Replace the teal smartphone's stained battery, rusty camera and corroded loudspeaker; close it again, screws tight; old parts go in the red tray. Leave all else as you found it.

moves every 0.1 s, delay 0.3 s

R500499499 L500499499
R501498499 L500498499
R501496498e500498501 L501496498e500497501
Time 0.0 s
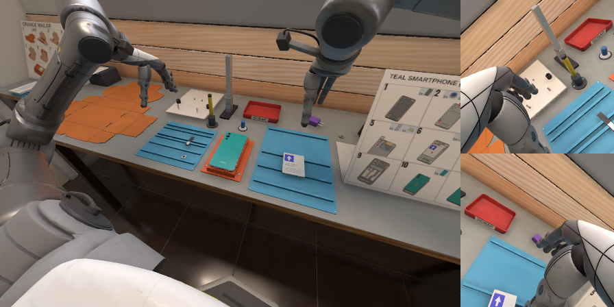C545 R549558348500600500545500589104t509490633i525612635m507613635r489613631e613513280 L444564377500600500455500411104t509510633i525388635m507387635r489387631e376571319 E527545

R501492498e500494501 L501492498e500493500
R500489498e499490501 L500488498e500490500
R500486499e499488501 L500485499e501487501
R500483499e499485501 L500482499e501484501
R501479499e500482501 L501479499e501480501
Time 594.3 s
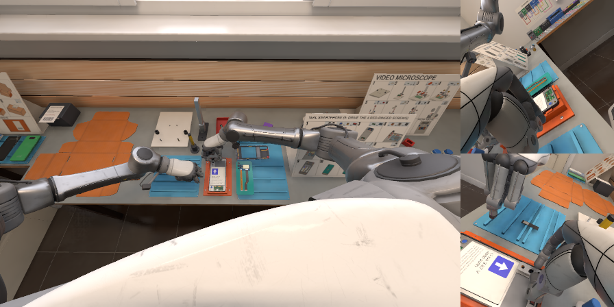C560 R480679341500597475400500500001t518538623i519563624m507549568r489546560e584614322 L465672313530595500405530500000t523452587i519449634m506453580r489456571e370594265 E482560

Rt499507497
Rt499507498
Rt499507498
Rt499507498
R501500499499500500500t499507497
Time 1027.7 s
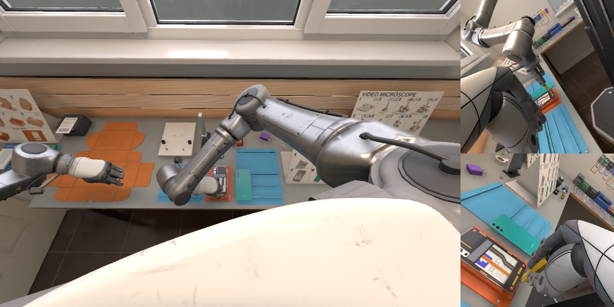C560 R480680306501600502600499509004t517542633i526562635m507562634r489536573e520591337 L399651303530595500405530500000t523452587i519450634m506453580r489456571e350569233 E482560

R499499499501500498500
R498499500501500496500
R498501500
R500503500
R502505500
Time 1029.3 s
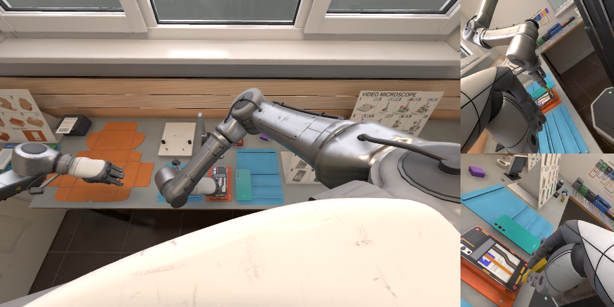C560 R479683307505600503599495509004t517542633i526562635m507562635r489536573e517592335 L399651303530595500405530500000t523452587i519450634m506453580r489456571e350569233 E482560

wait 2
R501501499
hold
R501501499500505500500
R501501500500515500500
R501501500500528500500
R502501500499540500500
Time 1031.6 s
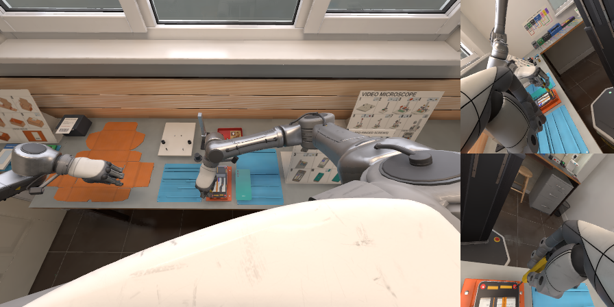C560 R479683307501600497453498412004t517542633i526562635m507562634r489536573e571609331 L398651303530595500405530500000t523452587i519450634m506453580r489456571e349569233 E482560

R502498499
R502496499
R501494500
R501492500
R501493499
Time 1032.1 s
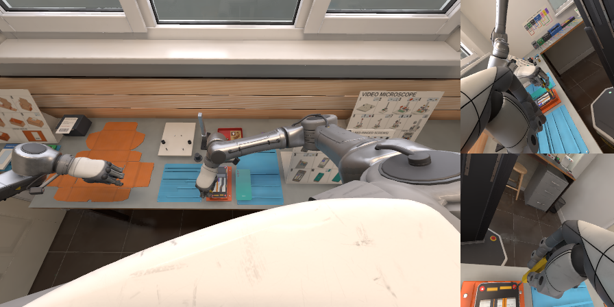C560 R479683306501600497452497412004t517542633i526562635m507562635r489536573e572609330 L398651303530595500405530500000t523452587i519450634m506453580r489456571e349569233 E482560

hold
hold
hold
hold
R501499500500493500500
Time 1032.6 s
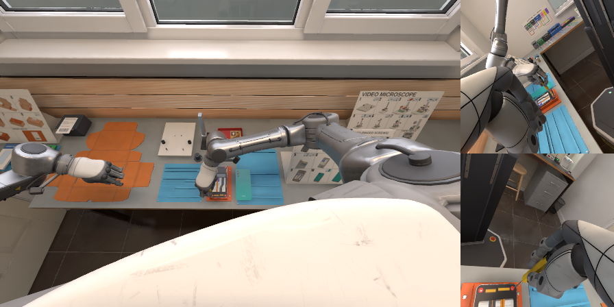C560 R479680307500600497452497412004t517542633i526562635m507562635r489536573e572608331 L398651303530595500405530500000t523452587i519450634m506453580r489456571e349569233 E482560

R501499500500483500500
R501499500499469499500
R501499499499458499500
R501498499499450499500
R501498499498446499500
R501498498499445498500
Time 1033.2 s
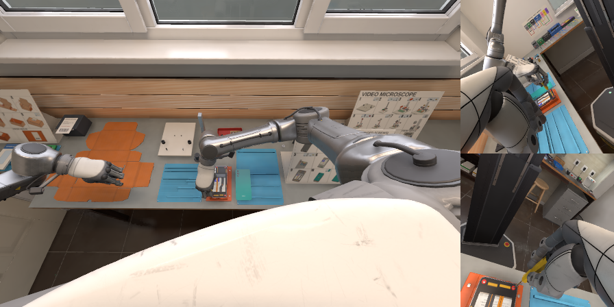C560 R479680307502600497482497402004t517542633i526562635m507562635r489536573e565606334 L398651303530595500405530500000t523452587i519450634m506453580r489456571e349569233 E482560

R501499498500445498500
R501499498500445499500
R502498499500445499500
R502499499501447499500
R502499498501452499500e463480498
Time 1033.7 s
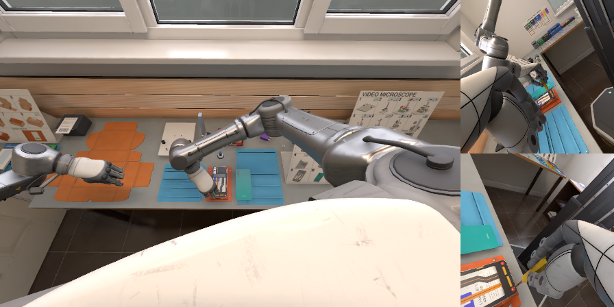C560 R480680306505600499577495436004t517542633i526562635m507562635r489536573e533598337 L399651303530595500405530500000t523452587i519450634m506453580r489456571e350568233 E482560

R502499498501463500500e467475501
R502498499501475500500
R501499500500488500500
R501499500500496500500
hold
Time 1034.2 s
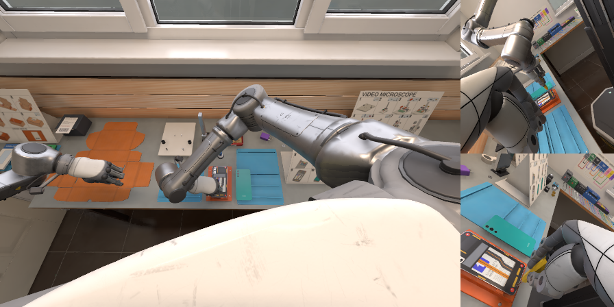C560 R480680306505600503600495502004t517542633i526562635m507562635r489536573e519590337 L399651303530595500405530500000t523452587i519450634m506453580r489456571e350568233 E482560

hold
R500499499499501499500
R499500499498501498500
R499502500498500498500
R500504500
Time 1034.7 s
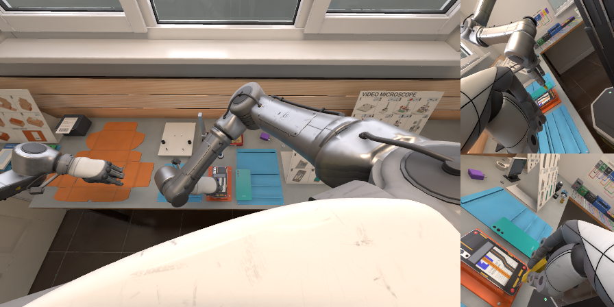C560 R480680307505600503599494509004t517542633i526562635m507562635r489536573e516589336 L399651303530595500405530500000t523452587i519450634m506453580r489456571e350568233 E482560

R502504500
R502504500
hold
hold
hold
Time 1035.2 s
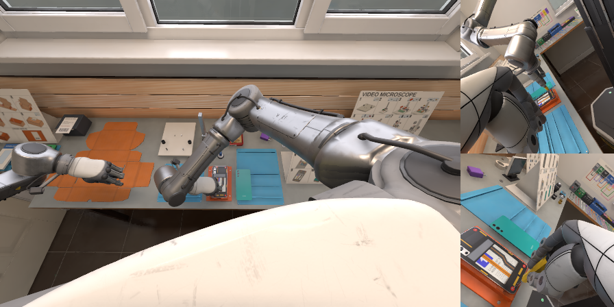C560 R480682307507600502599493509004t517542633i526562635m507562635r489536573e515590335 L399651303530595500405530500000t523452587i519450634m506453580r489456571e350568233 E482560

R501500499
hold
R501501499
R501501499
R501501499
hold
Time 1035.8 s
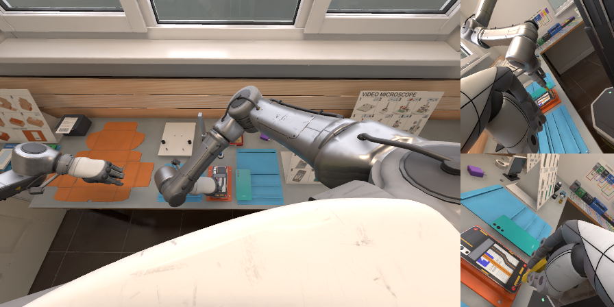C560 R480682307507600502599493509004t517542633i526562635m507562635r489536573e515590335 L399651303530595500405530500000t523452587i519450634m506453580r489456571e350568233 E482560

R501500499500505500500
R501500500500515500500
R501501500500528500500
R502501500500540501500
R502501500500547501500
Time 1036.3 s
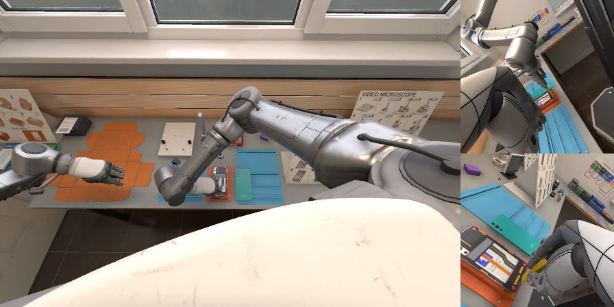C560 R480683307507600501600493500004t517542633i526562635m507562634r489536573e516591335 L399651303530595500405530500000t523452587i519450634m506453580r489456571e350569233 E482560

R502501501500549501500
R502500500500550500500
R502501500500550501500
R502501500500550501500
R502501500501550501500
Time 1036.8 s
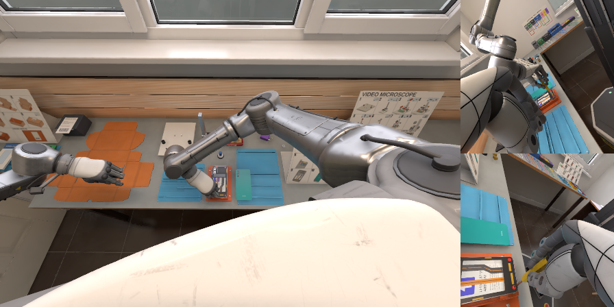C560 R479683307506600497575494434004t517542633i526562635m507562634r489536573e528596337 L399651303530595500405530500000t523452587i519450634m506453580r489456571e350568233 E482560

R502501500501551501500
R503501500501551501500
R503501499501545501500
R502501499500535502500
R501501499500522502500
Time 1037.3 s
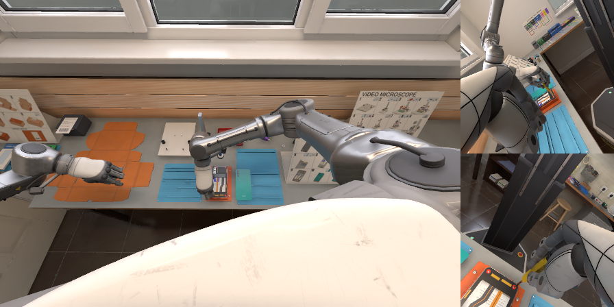C560 R479683307502600495485496401004t517542633i526562635m507562634r489536573e560603337 L399651303530595500405530500000t523452587i519450634m506453580r489456571e350569233 E482560

R501501500500510501500
hold
hold
hold
R502497499
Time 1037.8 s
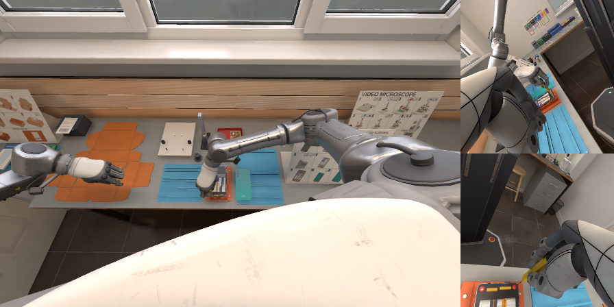C560 R479683307499600495452495413004t517542633i526562635m507562634r489536573e571606333 L398651303530595500405530500000t523452587i519450634m506453580r489456571e349569233 E482560

R502494499
R501493499
R501493499
R501494499
R501497499
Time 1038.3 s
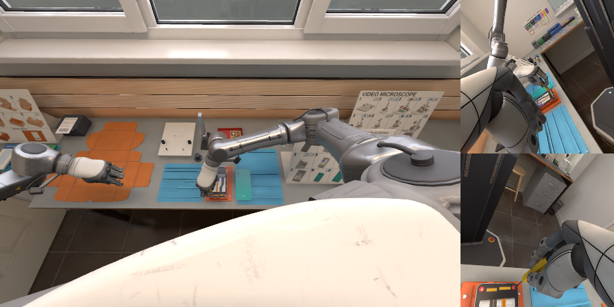C560 R479681307499600495452495412004t517542633i526562635m507562635r489536573e572606333 L398651303530595500405530500000t523452587i519450634m506453580r489456571e349569233 E482560

hold
hold
hold
R501499499500493500500
R501499499501484500500
R501499499501470500500
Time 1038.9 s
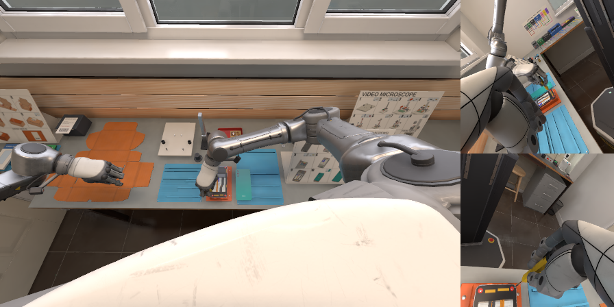C560 R479680307499600495452495412004t517542633i526562635m507562635r489536573e572605334 L398651303530595500405530500000t523452587i519450634m506453580r489456571e349569233 E482560

R501500499501458499500
R500499499501450499500
R500498499502446499500
R501498499502445499500
R502498498501445498500
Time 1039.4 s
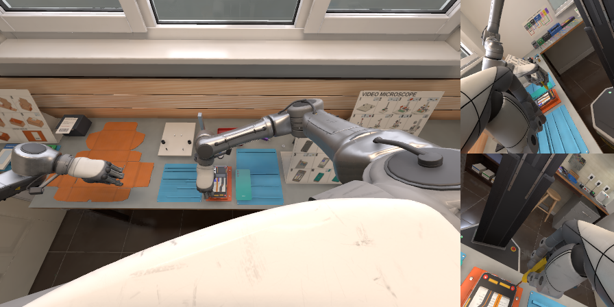C560 R479680306501600497508497400004t517542633i526562635m507562635r489536573e554600339 L398651303530595500405530500000t523452587i519450634m506453580r489456571e350568233 E482560

R503499498501445499500
R502499499501445499500e455485496
R502499499501447499500
R501499499501452499500
R502499499501463500500
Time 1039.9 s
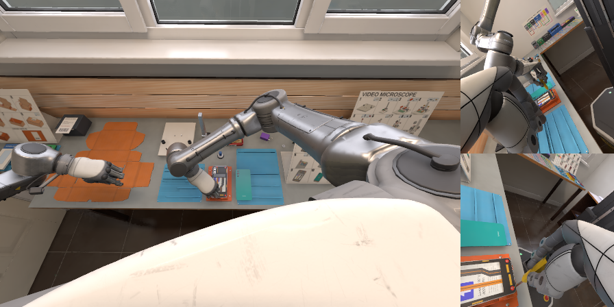C560 R480680306502600500583498444004t517542633i526562635m507562635r489536573e533595339 L399651303530595500405530500000t523452587i519450634m506453580r489456571e350568233 E482560

R502499499501476500500
R502499499501488500500
hold
hold
hold
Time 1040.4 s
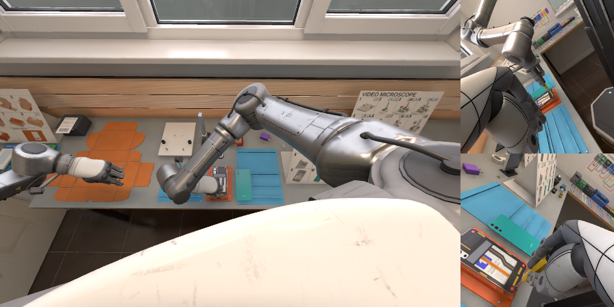C560 R480680307502600503600498508004t517542633i526562635m507562634r489536573e519590338 L399651303530595500405530500000t523452587i519450634m506453580r489456571e350568233 E482560

R499499500499500497500
R497500501499500495500
R498502501
R500503500
R501504499
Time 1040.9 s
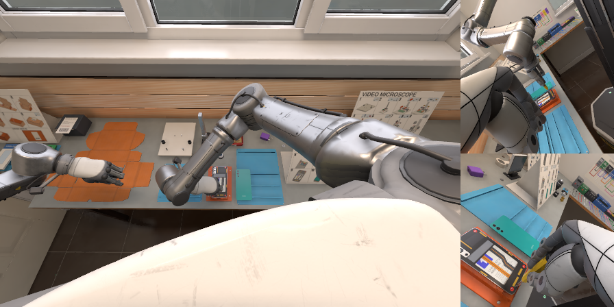C560 R480680307505600502599494509004t517542633i526562635m507562634r489536573e517590336 L399651303530595500405530500000t523452587i519450634m506453580r489456571e350568233 E482560

R502504499
hold
hold
hold
R501500499
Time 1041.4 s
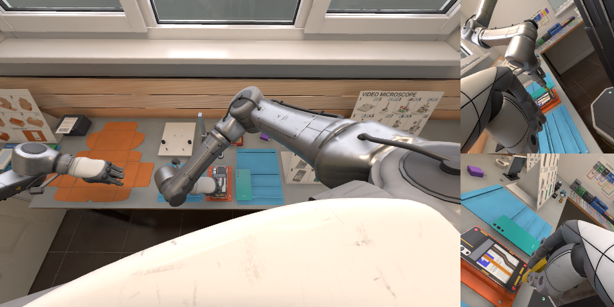C560 R480682307506600502599494508004t517542633i526562635m507562634r489536573e516591335 L399651303530595500405530500000t523452587i519450634m506453580r489456571e350568233 E482560

R501502499
hold
R501501500
hold
R501501500499500500500
hold
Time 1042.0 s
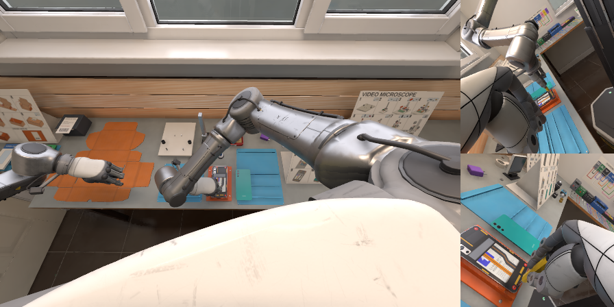C560 R479683307506600502599494509004t517542633i526562635m507562634r489536573e516591335 L399651303530595500405530500000t523452587i519450634m506453580r489456571e350568233 E482560

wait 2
R502500499
hold
R501501499500506500500
R501501499500517500500
R501501500500531501500
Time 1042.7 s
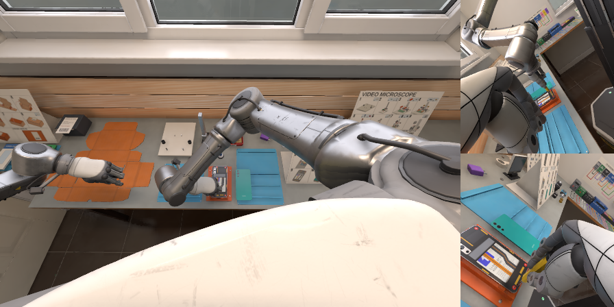C560 R479683307507600501599493509004t517542633i526562635m507562634r489536573e516591335 L399651303530595500405530500000t523452587i519450634m506453580r489456571e350569233 E482560

R502501500500544501500
R502501500500552500500
R502501500500556501500
R502501500500557501500
R503501500500556501500
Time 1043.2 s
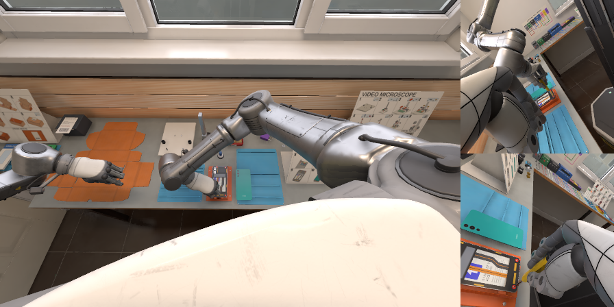C560 R480683307506600498587494451004t517542633i526562635m507562634r489536573e527596337 L399651303530595500405530500000t523452587i519450634m506453580r489456571e350569233 E482560

R502501500501550501500
R502501500501539501500
R501501500500525501500
R501500500499512501500
R501500500500504501500
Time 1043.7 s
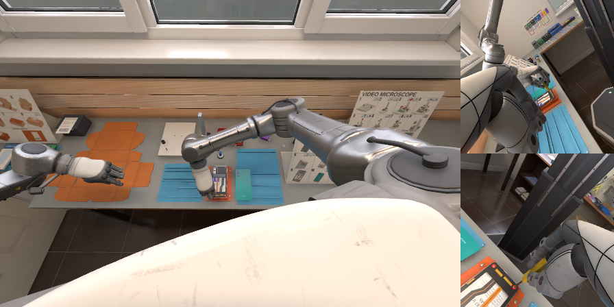C560 R479683307502600496516496401004t517542633i526562635m507562634r489536573e551602338 L398651303530595500405530500000t523452587i519450634m506453580r489456571e349569233 E482560

hold
hold
R501496499
R501494499
R501492500
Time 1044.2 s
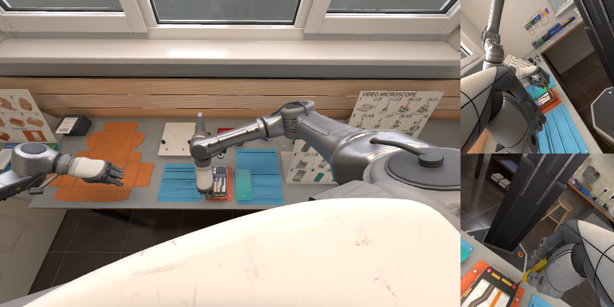C560 R479683307501600496505496400004t517542633i526562635m507562634r489536573e555603337 L398651303530595500405530500000t523452587i519450634m506453580r489456571e350569233 E482560

R501492500
R501494499
hold
hold
hold
